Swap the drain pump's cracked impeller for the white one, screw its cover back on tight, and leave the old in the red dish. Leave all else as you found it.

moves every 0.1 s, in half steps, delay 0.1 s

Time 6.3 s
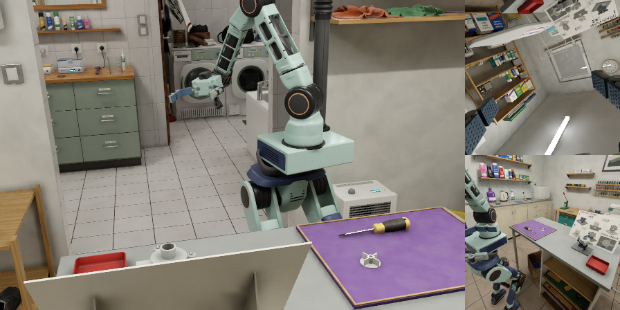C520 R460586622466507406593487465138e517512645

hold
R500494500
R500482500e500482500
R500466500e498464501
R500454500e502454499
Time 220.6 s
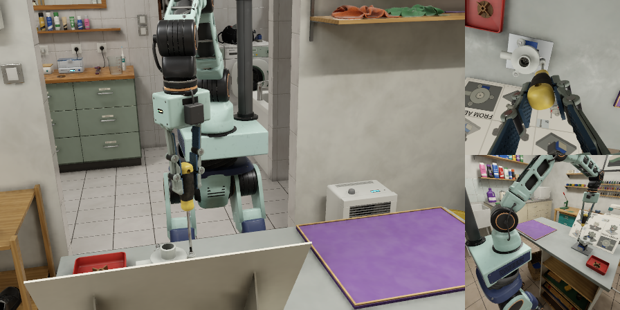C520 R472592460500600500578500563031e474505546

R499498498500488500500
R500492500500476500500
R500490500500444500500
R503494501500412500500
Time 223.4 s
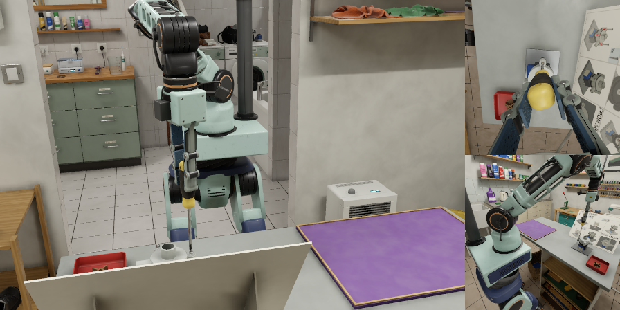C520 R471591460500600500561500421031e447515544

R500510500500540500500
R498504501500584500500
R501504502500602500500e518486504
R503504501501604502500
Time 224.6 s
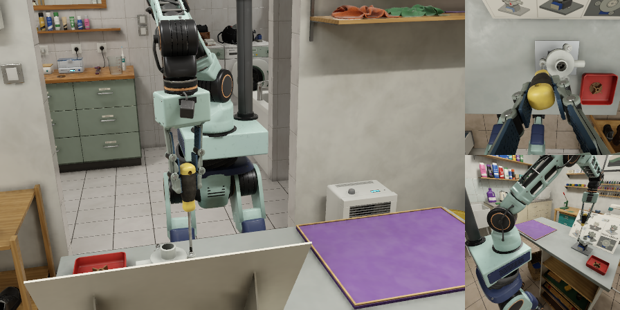C520 R472592461500600500408500462031e457508546

R502504499500606500500
R502504499500604500500e519496497
R501504497501604502500
R501504497500604500500
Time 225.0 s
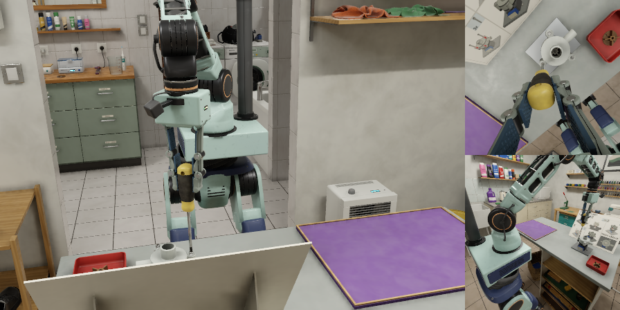C520 R472592461500600500408500540031e463506546

R499504498500604500500
R499504498500604500500
R501504497501606502500
R502504499501606502500e518498500
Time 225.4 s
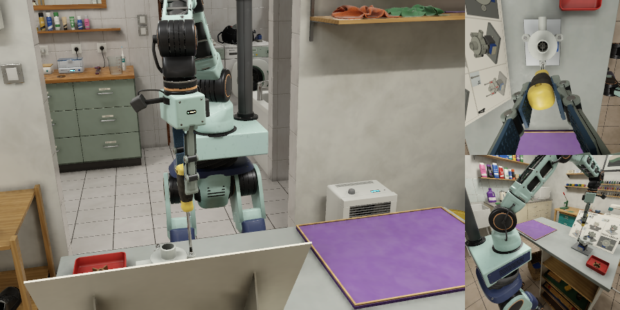C520 R472592460501600500463500593031e467505546

R500504500501606502500
R498504501500606500500
R497504499500606500500
R500504500501596502500
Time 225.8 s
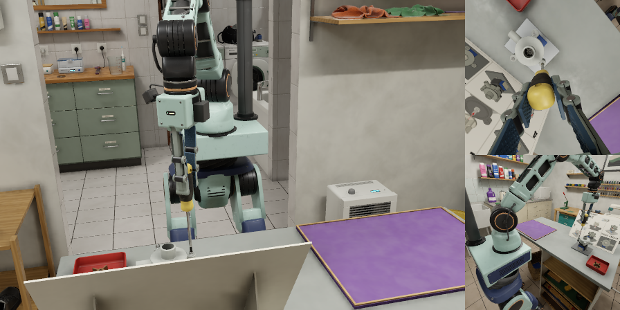C520 R472592460501600500542500591031e471505546

R500504500501560502500
R500504500501520502500
hold
hold
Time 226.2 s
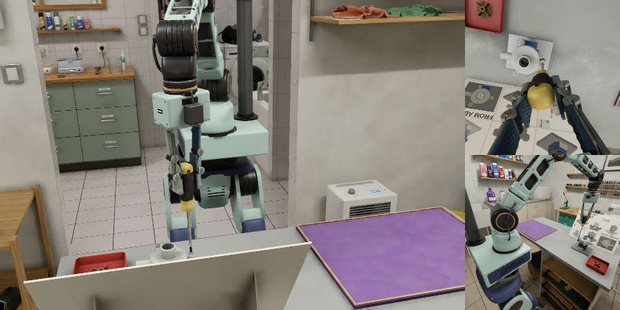C520 R472592460501600499578500562031e475504546

R500498500501490502500
R500492500501474502500
R500490500500442500500
R501494502500414500500
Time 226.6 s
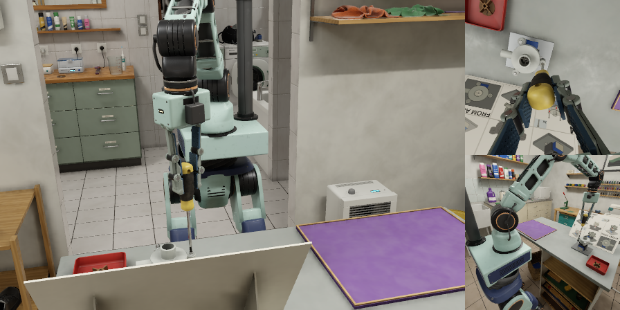C520 R472592460500600500573500569031e474504546

R501498502500400500500e475502499
R502500499500396500500
R500500500500398500500
R501498502502398499500
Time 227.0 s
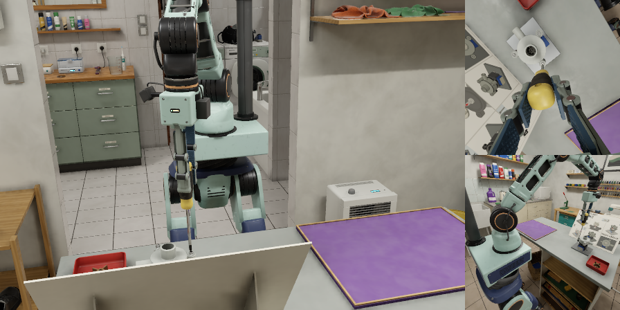C520 R472591460500600500510500600031e470505546

R501498502502398499500
R500500500499398498500
R501502502499396498500e473504500
R501500502500398500500
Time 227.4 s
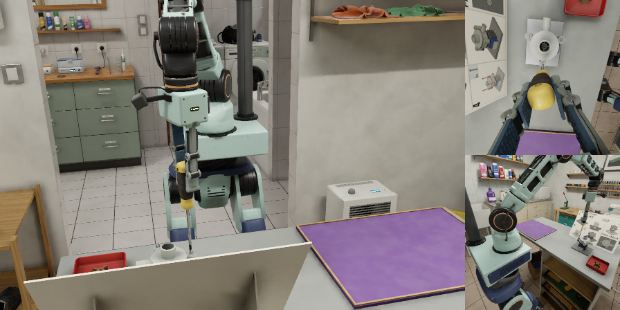C520 R472591460500600500437500578031e466505546

R498500501500398500500
R498498501500398500500
R499498503500398500500
R500500500500398500500e474510498
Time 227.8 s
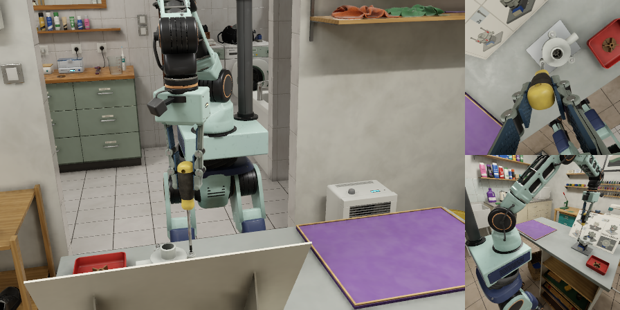C520 R472591461500600500401500511031e461506547

R500500500500398500500
R497500499500398500500
R498500501500398500500
R500500500500398500500
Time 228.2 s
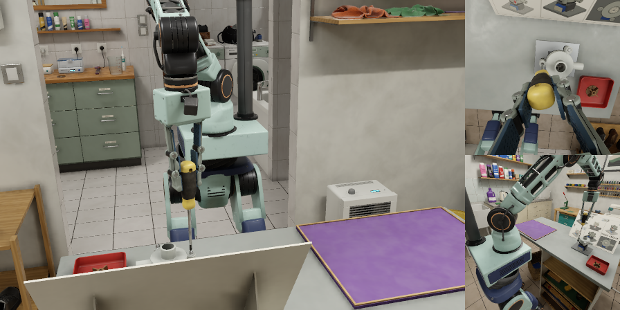C520 R472591461500600500421500438031e456508546

R500500500500396500500
R499498498500396500500e473516496
R499500498500398500500
R497500499500400500500
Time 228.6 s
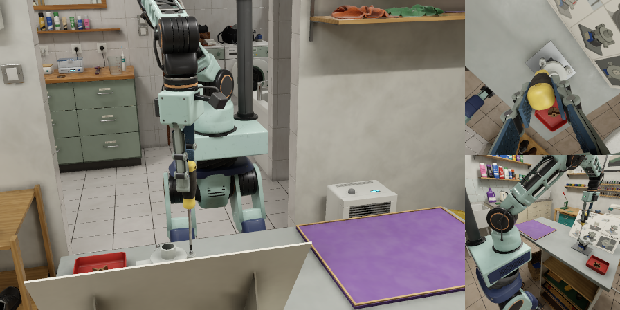C520 R472591461500600500488500401031e451511545

R500500500500398500500
R500500500500404500500
R500508500500440500500
R500512500500486500500
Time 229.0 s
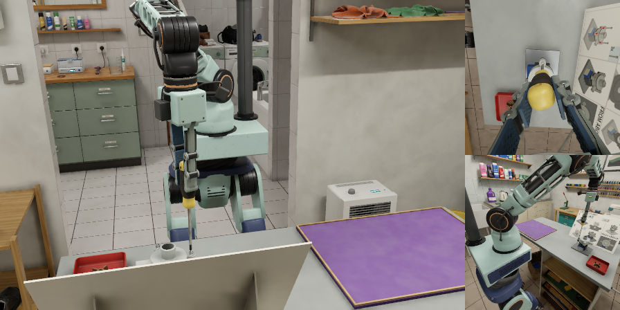C520 R471591460500600500559500419031e447514545

R500508500500540500500e502500499
R501504502500584500500e512492501
R501504502500602500500
R503504501500606500500
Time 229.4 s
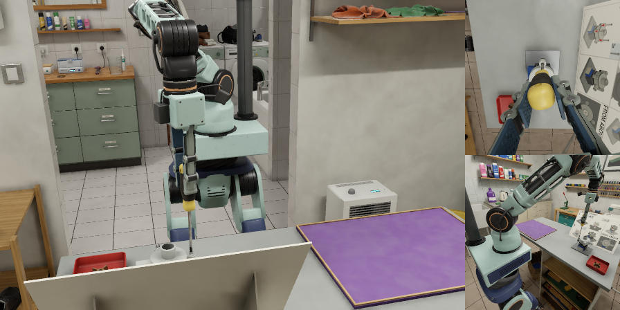C520 R471592461500600500539500408031e447514545

R502504499501606502500
R502504499501606502500
R502504499500604500500
R501504502500606500500e517490503
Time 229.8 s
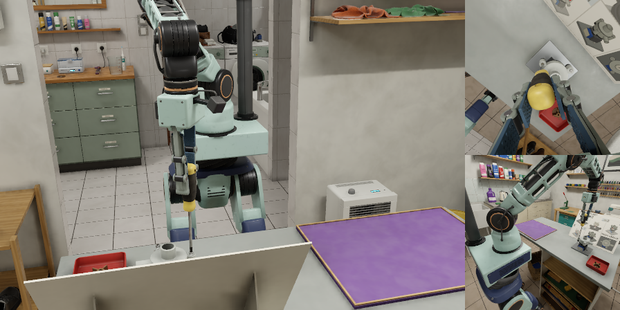C520 R472592461500600500462500408031e453510545

R503504501500606500500
R502504499500606500500
R502504499500608500500
R502504499500604500500
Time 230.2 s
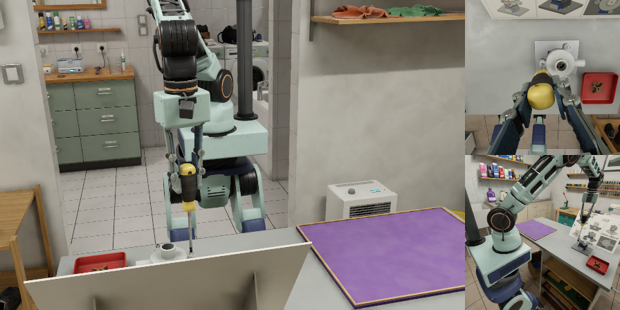C520 R472592461500600500407500463031e458508546

R502504499500604500500
R502504499501606502500e520496499
R501504497501606502500
R499504498500606500500
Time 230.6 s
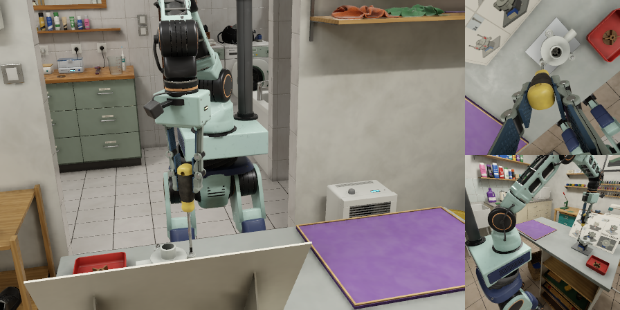C520 R472592461500600500409500540031e463506546

R499504498500604500500
R500506500501606502500
R500506500501606502500
R500506500501606502500
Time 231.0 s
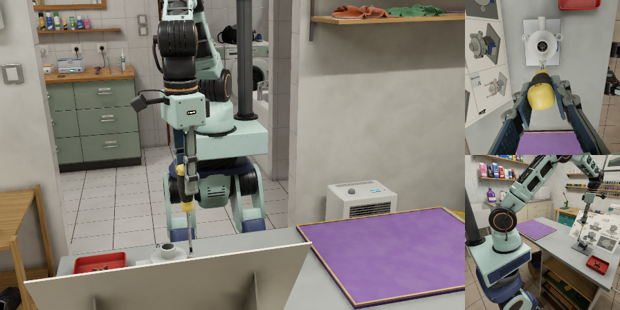C520 R472592460501600500465500594031e468505546

R499506498501606502500e517500498
R499506498501606502500
R497506499500606500500
R498504501500596500500
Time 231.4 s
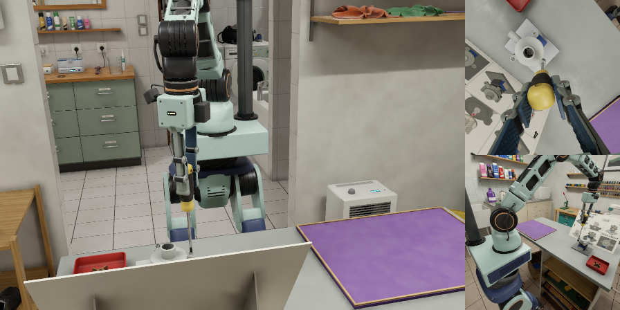C520 R472592460500600500543500590031e472505546

R500498500501550502500
R500492500501500502500
R500490500500448500500
R500494500500414500500
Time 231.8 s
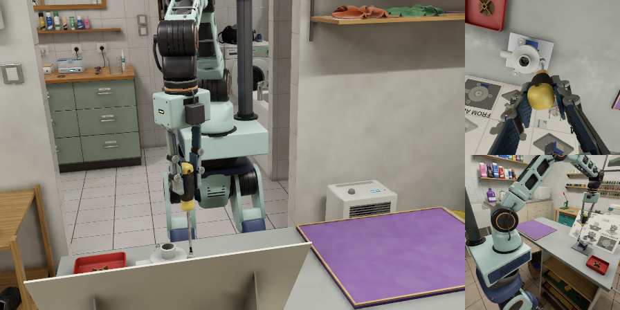C520 R472592460500600500574500568031e474504546

R500498500500400500500
R503500501500398500500e475502499
R501498502500398500500
R501498502500398500500
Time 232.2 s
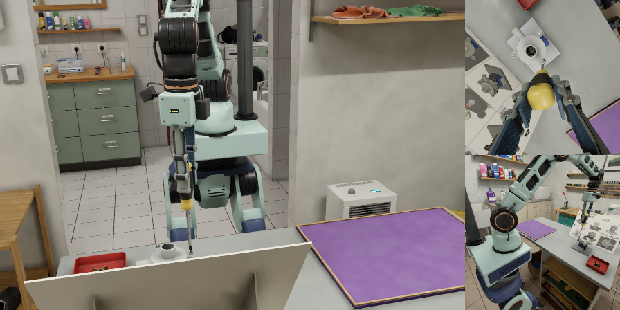C520 R472591460500600500511500599031e470505546

R501500502502398499500
R501500502502398499500
R500500500499398498500
R500500500499396498500
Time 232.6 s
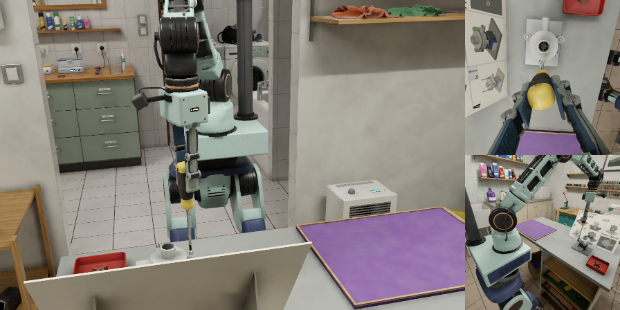C520 R472591460500600500439500579031e466505546

R498500501500398500500e474508498
R498500501500398500500
R498500501500398500500
R501500502500398500500
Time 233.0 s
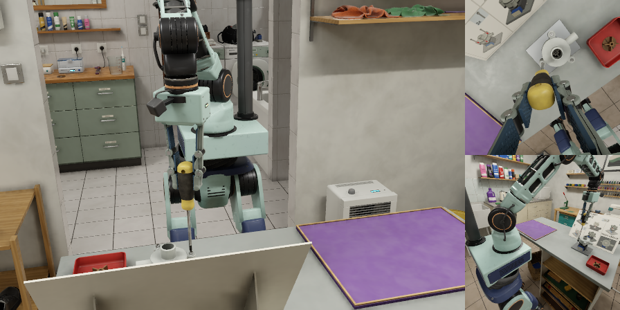C520 R472591461500600500401500513031e461506546

R500500500500396500500
R498500501500398500500e474512498
R498498501500398500500
R498500501500396500500
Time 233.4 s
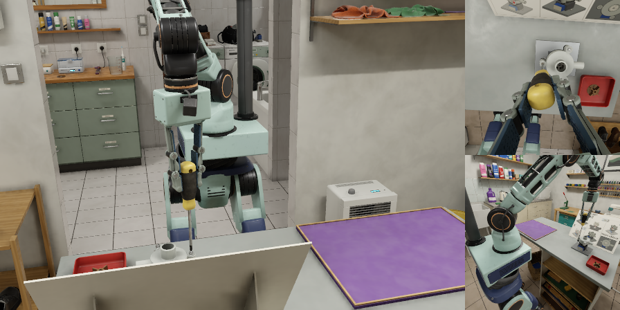C520 R472591461500600500420500440031e457508546

R500500500500396500500
R499500498500398500500
R499498498500398500500e475516495
R499498498500398500500
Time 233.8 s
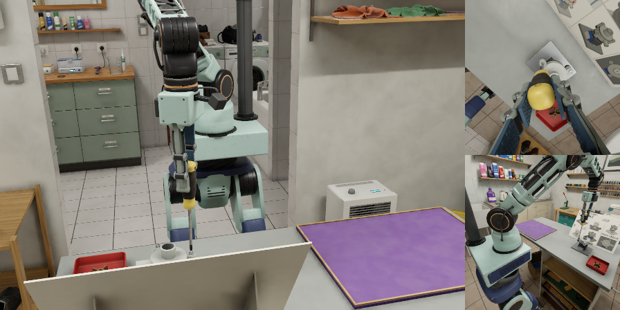C520 R472591461500600500486500401031e452511545

R499500498500398500500
R499502498500406500500
R500508500500442500500
R500514500499480498500
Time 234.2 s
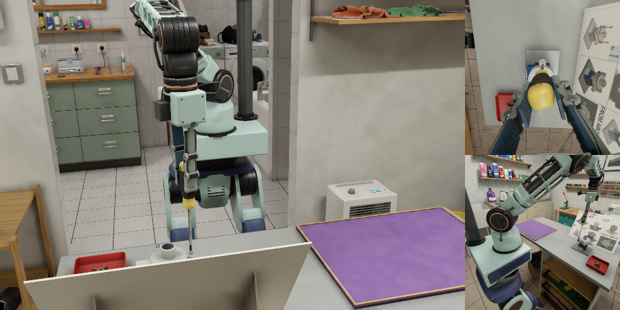C520 R471591460499600500558500418031e447514544

R500512500
R500506500500500500500
hold
hold
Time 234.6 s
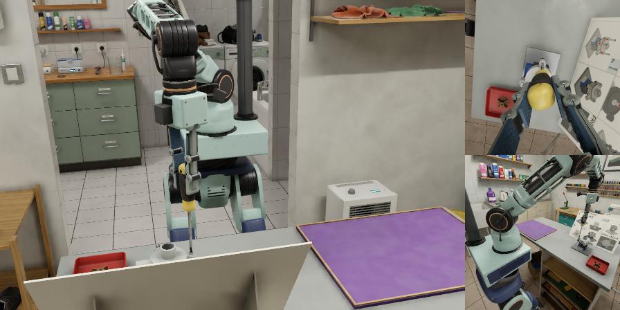C520 R471592460500600500565500424031e446515544

R500506500500544500500
R501508502500590500500e514490502
R503508501501606502500e517488503
R503508501501606502500
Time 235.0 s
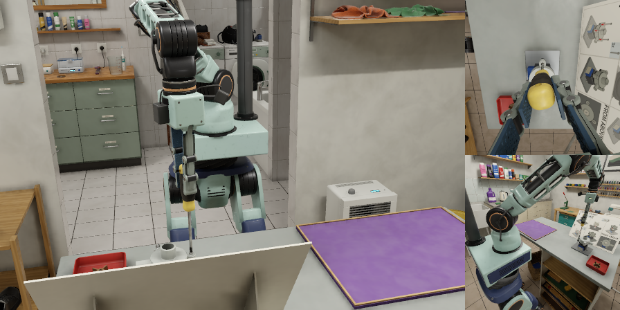C520 R471592461500600500538500407031e448514545

R500508500500606500500
R501508502500608500500
R502508499500608500500
R502508499500606500500
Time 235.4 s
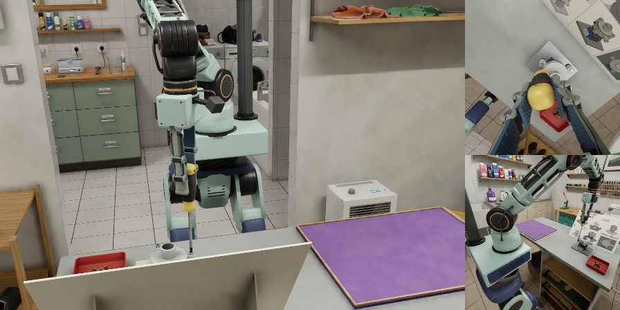C520 R472592461500600500460500408031e453510546

R502508499500608500500e521492501
R502508499500606500500e520494499
R502508499500608500500e522492500
R502508499500608500500e522492500
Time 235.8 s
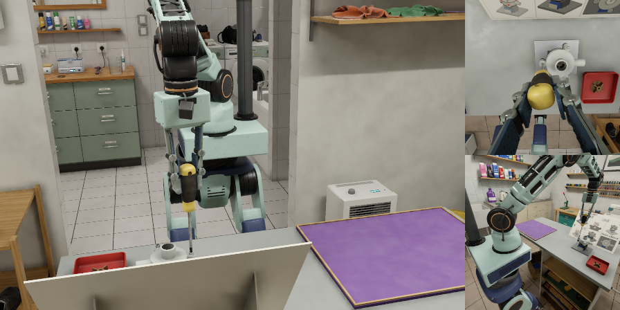C520 R472592461500600500407500464031e458508546

R502508499500606500500
R502508499500606500500
R501508497500608500500
R501508497500608500500
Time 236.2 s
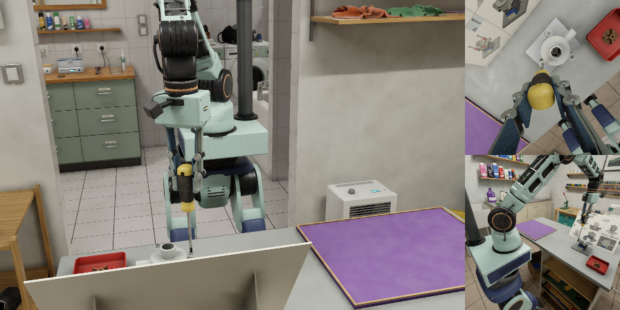C520 R472592461500600500409500542031e463506546

R501508497500608500500
R502508499501606502500
R499508498501608502500e517498498
R499508498500608500500
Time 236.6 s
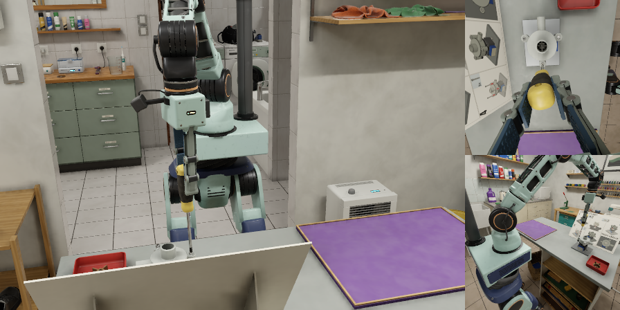C520 R472592460500600500466500594031e469505546

R497508499500608500500
R500508500501606502500
R500508500501608502500
R498508501501598502500
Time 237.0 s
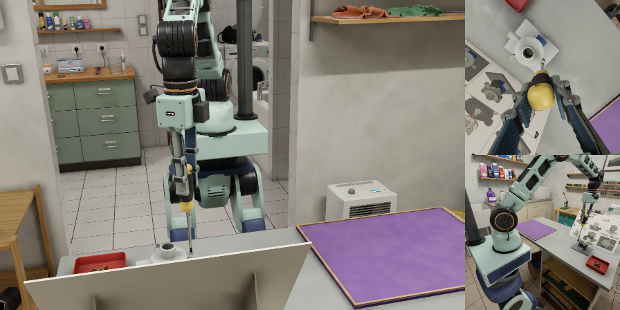C520 R472592460501600500544500590031e472505546

R498500501500554500500
R500492500501500502500
R500492500501450502500
R500496500500414500500e478502500
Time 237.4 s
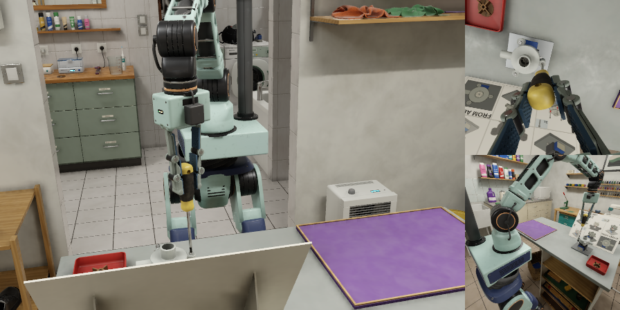C520 R472592460500600500574500567031e475504546

R500498500499400498500
R500498500499398498500
R503498501500398500500
R501500502500398500500
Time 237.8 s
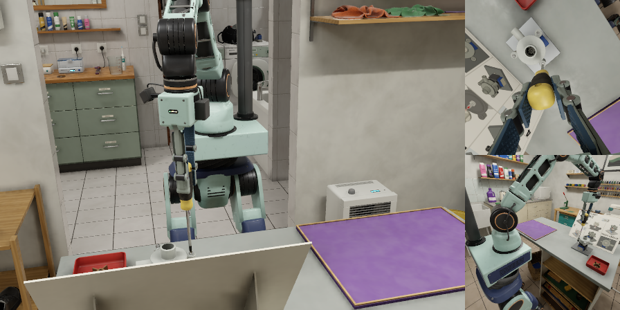C520 R472591460500600499513500599031e471504547

R500500500500398500500
R500500500502398499500e474508498
R501498502502398499500
R500500500500398500500
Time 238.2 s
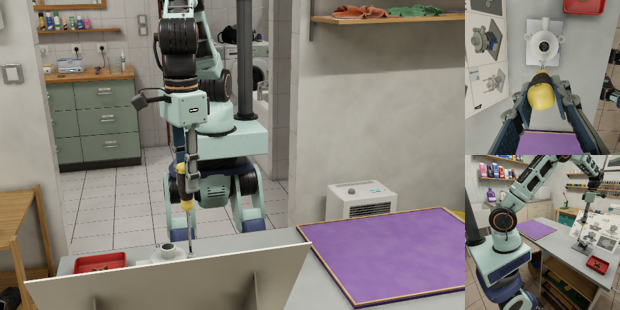C520 R472591460500600500440500580031e466505546

R500500500500396500500
R501500502500396500500
R498498501500398500500
R498500501500398500500e473508500
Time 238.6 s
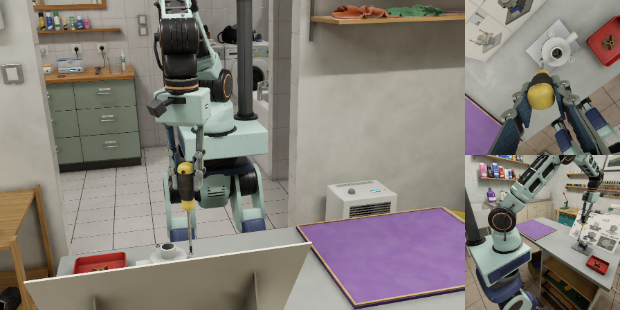C520 R472591460500600500401500514031e462506546

R498500501500398500500
R498500501500398500500
R500498500500398500500
R500500500502398499500
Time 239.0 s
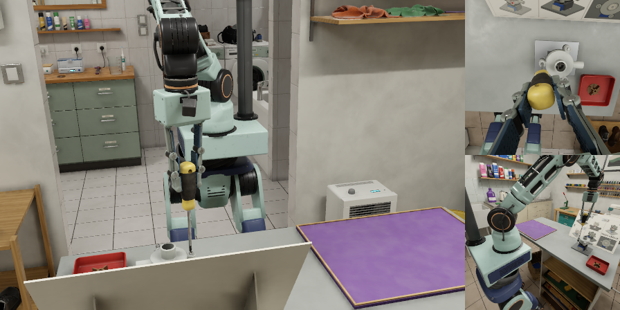C520 R472591461500600500419500441031e457508546

R500500500502396499500e473516496
R500500500500396500500
R497500499499400498500
R499500498499398498500
